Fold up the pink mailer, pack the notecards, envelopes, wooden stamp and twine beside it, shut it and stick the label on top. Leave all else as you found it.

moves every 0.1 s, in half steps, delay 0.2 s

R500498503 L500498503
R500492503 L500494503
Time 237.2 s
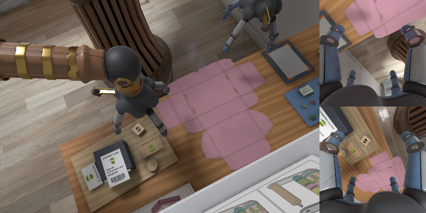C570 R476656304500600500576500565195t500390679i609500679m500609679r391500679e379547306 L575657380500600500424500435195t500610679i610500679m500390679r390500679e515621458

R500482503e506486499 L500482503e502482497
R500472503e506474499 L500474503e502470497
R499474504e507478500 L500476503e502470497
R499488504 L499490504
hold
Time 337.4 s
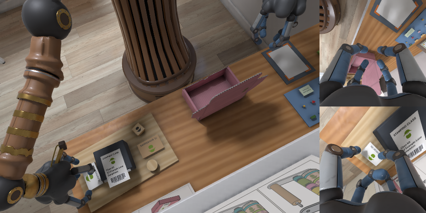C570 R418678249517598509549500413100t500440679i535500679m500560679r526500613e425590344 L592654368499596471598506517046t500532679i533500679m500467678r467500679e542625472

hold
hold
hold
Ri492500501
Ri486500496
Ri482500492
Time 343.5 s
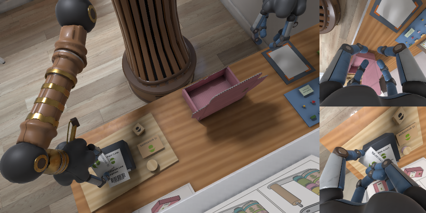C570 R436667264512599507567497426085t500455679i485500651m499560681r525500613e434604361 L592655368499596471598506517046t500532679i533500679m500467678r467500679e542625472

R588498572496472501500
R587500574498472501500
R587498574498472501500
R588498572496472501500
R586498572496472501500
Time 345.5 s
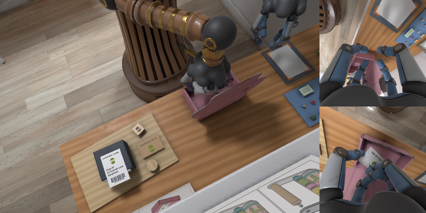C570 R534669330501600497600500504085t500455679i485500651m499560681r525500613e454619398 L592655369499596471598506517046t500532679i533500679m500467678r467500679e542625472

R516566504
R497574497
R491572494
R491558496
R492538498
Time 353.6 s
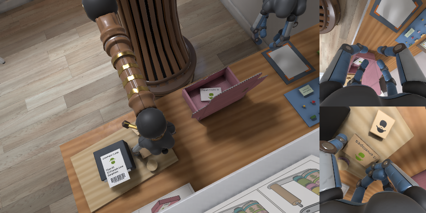C570 R488692283500600500590499544102t500397679i485500651m500519678r525500613e447613378 L592654369499596471598506517046t500532679i533500679m500467678r467500679e542625472

Rm499503501
Rt500510500m499493499
Rm499492499
hold
hold
Rt500500501
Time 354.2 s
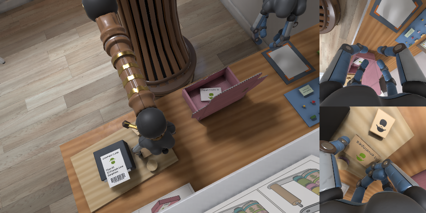C570 R488692283501600500590499545092t500405679i485500651m501517679r525500613e447613379 L592655369499596471598506517046t500532679i533500679m500467678r467500679e542625472

Rt500498500
Rt500496500
Rt500496500
hold
Rt500503500
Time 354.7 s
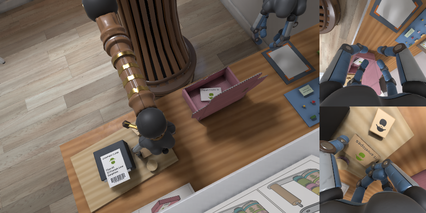C570 R488692283501600500590499545094t500401679i485500651m500515679r525500613e447613378 L592655369499596471598506517046t500532679i533500679m500467678r467500679e542625472

Rt500507500m499497499
Rt500507500
Rt500506500
R498500501t500505501
R498496501t500504502
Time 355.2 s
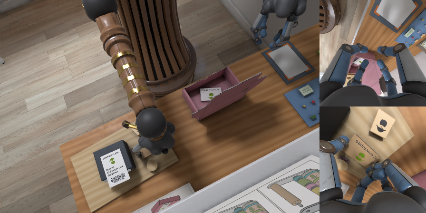C570 R488692282501600500590499544091t500403678i485500651m500514679r525500613e447613378 L592655369499596471598506517046t500532679i533500679m500467678r467500679e542625472

R498488501
R500476502t500502502
R500464502t500501502m499494498
R500454502t500499501
R500452502
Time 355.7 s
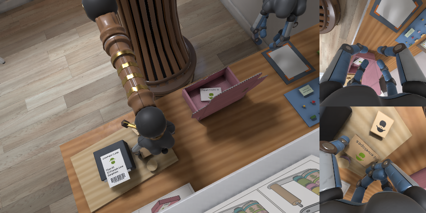C570 R488689282500600500590500544092t500403680i485500651m499515679r525500613e447613379 L592655368499596471598506517046t500532679i533500679m500467678r467500679e542625472

R500468502
hold
hold
hold
R500454508
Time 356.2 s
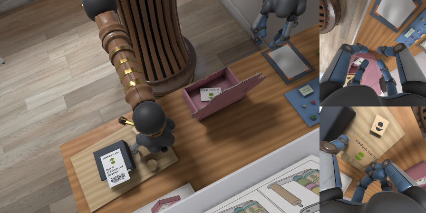C570 R488681283500600500590500544092t500401680i485500651m498512679r525500613e447613379 L592655369499596471598506517046t500532679i533500679m500467678r467500679e542625472

R501414521500504500500
R507424555498510500500
R513460590498514500500
R521484608498516500500
R528492607499518498500
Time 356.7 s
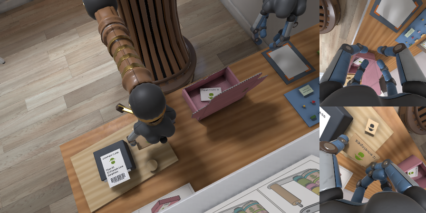C570 R489668290501600499592500540092t500401680i485500651m498512679r525500613e446615383 L592655368499596471598506517046t500532679i533500679m500467678r467500679e542624472

R549498596499520498500
R569500580500520498500
R585500568500522498500
R592500561499522498500
R593502557499518498500
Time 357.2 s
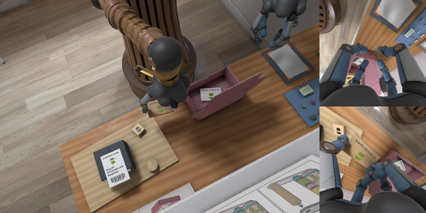C570 R502666315502600496597499522092t500401680i485500651m498512679r525500613e444621401 L592654369499596471598506517046t500532679i533500679m500467678r467500679e542625472

R592506553499512498500
R590510546499508498500
R587516541
R582524534
R576534526
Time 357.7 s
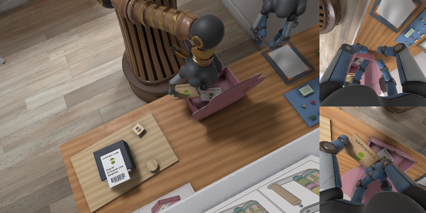C570 R528668328502600493600498509092t500401680i485500651m498512679r525500613e450620402 L592655369499596471598506517046t500532679i533500679m500467678r467500679e542625472

R562546515
R550556508
R542560504
R537558501
R521548499t500505498
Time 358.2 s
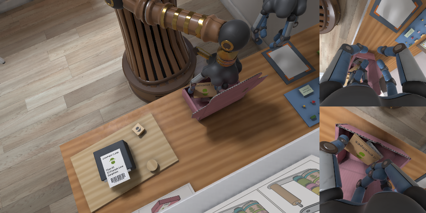C570 R547681333502600494600499509089t500402680i485500651m498510678r525500613e458617397 L592655369499596471598506517046t500532679i533500679m500467678r467500679e542625472

R506534499
R498518501
Rt500500499
Rt500498501
Rt500496501
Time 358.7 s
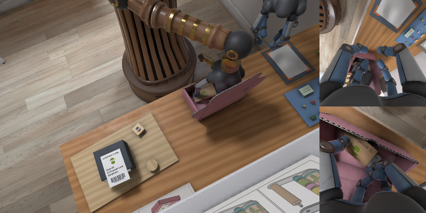C570 R551690333502600494600499509084t500406678i485500651m498509678r525500613e462615395 L592655369499596470598506517046t500532679i533500679m500467678r467500679e542624472

Rt500494500m502508501
Rt500492499
Rt500490499
Rt500491499
Rt500491498m500504502
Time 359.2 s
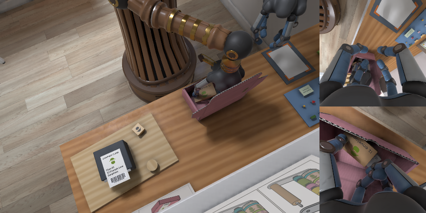C570 R551691333502600494600499509098t500397678i485500651m500515678r525500613e462616395 L592655369499596471598506517046t500532679i533500679m500467678r467500679e542625472

Rt500492498m500506503
Rt500498499m500507503
Rt500502500m500508503
Rt500504501m500508504
Rt500500501m500505502
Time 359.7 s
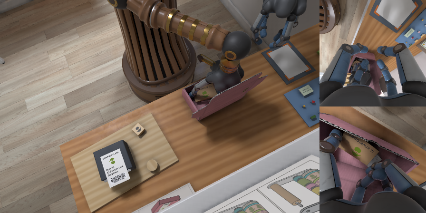C570 R551691333503600494600498509112t500386676i485500651m500517679r525500613e462616395 L592655369499596471598506517046t500532679i533500679m500467678r467500679e542625472

Rt500496500m500497499
Rt500494499m500494497
Rt500501500
Rt500507502
Rt500509502
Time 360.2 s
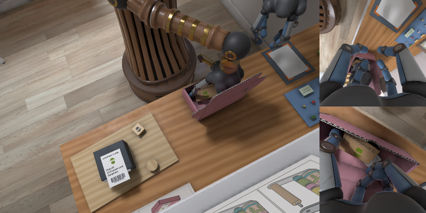C570 R551691333503600494600498509117t500383676i485500651m500519680r525500613e462616395 L592655369499596471598506517046t500532679i533500679m500467678r467500679e542625472

R496498499t500506502m500499500
hold
R496498501
Rm500498499
Rm500497499
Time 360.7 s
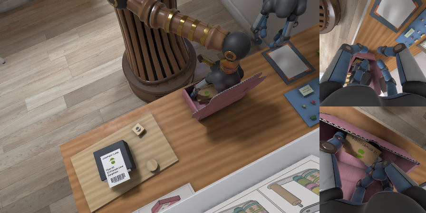C570 R551691333503600494600498509106t500392678i485500651m500518679r525500613e462616395 L592655369499596471598506517046t500532679i533500679m500467678r467500679e542625472

Rm500496498
hold
hold
Rm500499500
R498490501m500501501
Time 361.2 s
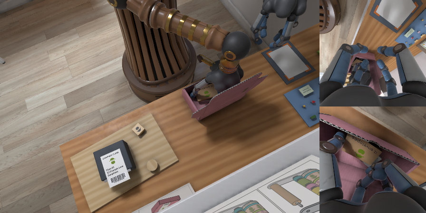C570 R550691333503600494600498509103t500393679i485500651m500516678r525500613e461616395 L592655369499596471598506517046t500532679i533500679m500467678r467500679e542625472

R497450503m499503501
R493408504m500502501
R474398498m500501500
R448412492t500501500
R418444480
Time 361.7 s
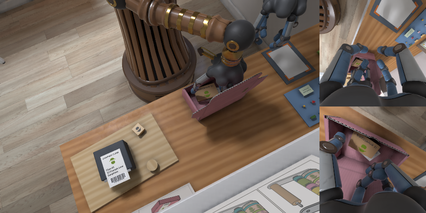C570 R550678333503600493600497509105t500393679i485500651m500517679r525500613e461616396 L592655369499596471598506517046t500532679i533500679m500467678r467500679e542625472

R398474471
R389488465502504500500
R388492463502508500500
R391496457501518502500
R394498452503530503500
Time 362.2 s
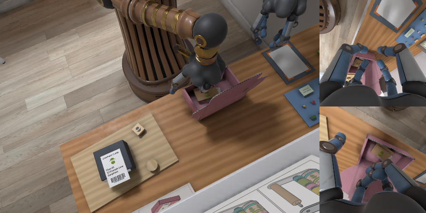C570 R525667327504600494600496508104t500394679i485500651m500517679r525500613e450620401 L592655369499596470598506517046t500532679i533500679m500467678r467500679e542625472

R397500449503540503500
R398502447504544501500
R398500445504546501500
R398500445503546503500
R400500445503546503500
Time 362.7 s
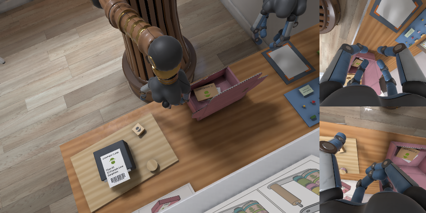C570 R497667313502600496597497475104t500394679i485500651m500517679r525500613e443622403 L592655369499596471598506517046t500532679i533500679m500467678r467500679e542625472

R402502448504544501500
R405508450502542500500
R414518455501538502500
R443542470501526502500
R474560488500512502500
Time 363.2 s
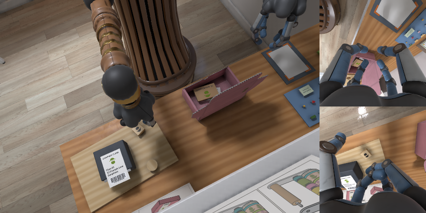C570 R470669299501600500578499438104t500394679i485500651m500517679r525500613e440621397 L592655368499596471598506517046t500532679i533500679m500467678r467500679e542625472

R492544498
R500514502
R501500504498500500500
hold
Rt500512501m500508500
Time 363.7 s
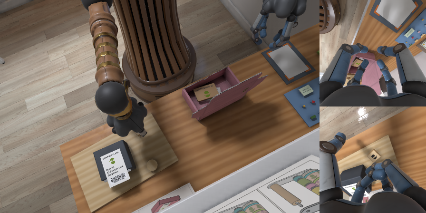C570 R465678296500600500572500431104t500394679i485500651m500517679r525500613e439620396 L592655368499596471598506517046t500532679i533500679m500467678r467500679e542625472

Rt500536505
Rt500536504m500508500
Rt500536500m500508499
Rt500533496m500508499
Rt500529496m500510500
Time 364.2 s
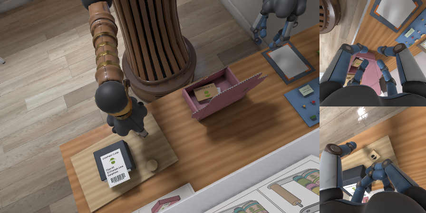C570 R465678296500600500572500431076t500429683i485500651m500525678r525500613e439620396 L592655368499596471598506517046t500532679i533500679m500467678r467500679e542625472

Rm500509501
hold
hold
hold
Rt500503498
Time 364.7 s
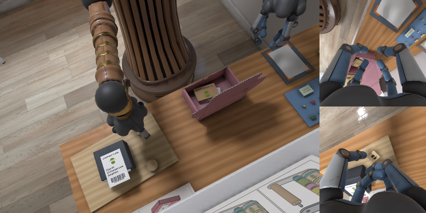C570 R465678296500600500572500431055t500463679i485500651m500537678r525500613e439620396 L592655368499596471598506517046t500532679i533500679m500467678r467500679e542625472

hold
Rt500503498
hold
hold
hold
R501498502
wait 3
R500522500500504500500
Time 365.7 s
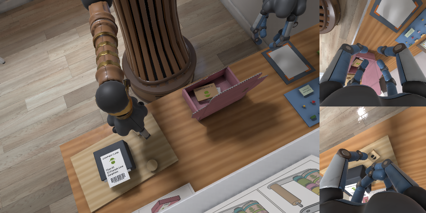C570 R465678296500600500572500431052t500466676i485500651m500537679r525500613e439620396 L592655369499596471598506517046t500532679i533500679m500467678r467500679e542625472

R502548499500506500500
R502552500500504500500
R500544502
R499532504
R499522504
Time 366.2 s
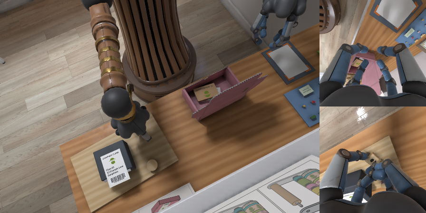C570 R465688295500600500570500429052t500466676i485500651m500537679r525500613e439620396 L592655368499596471598506517046t500532679i533500679m500467678r467500679e542625472

R500510502
hold
hold
hold
Rt500512500m500492501
Rt500513501
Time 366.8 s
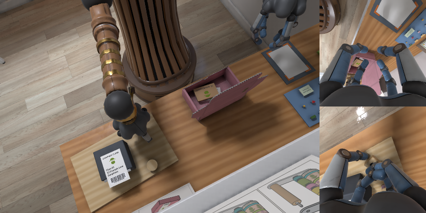C570 R465692295500600500570500429052t500466676i485500651m500537679r525500613e439620397 L592655369499596471598506517046t500532679i533500679m500467678r467500679e542625472

Rt500514500m500492501
Rt500512498m500492500
Rt500519492m501492500
Rt500525486m501492500
Rt500523487m501491500
